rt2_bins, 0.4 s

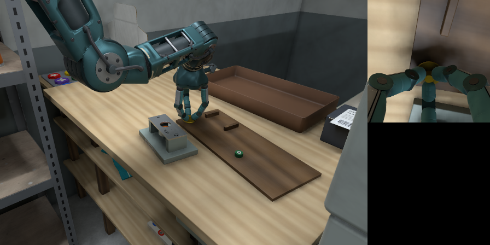R 505 72 33, 0 0 -100, -46 -89 0, 10, tips 0 -13 153, 12 7 153, -12 7 153. Base. Camera -3 -459 407, 59 65 -48, 75 -67 2

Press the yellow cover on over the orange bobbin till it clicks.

0 125 127 135 128 128 128 255 128 130 127 125 126 127 131 126 127 128 128 128
